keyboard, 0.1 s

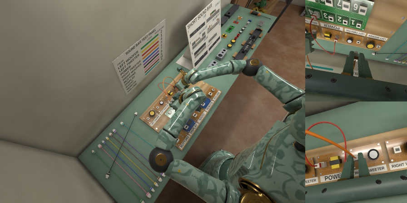R 114 814 577, -40 86 32, 63 0 77, 11. L 68 698 371, -39 86 32, -63 -1 -77, 11. Base. Camera 869, -6 87 49, 100 6 0

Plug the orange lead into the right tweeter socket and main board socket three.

R> f4 w1 x11 L> x11
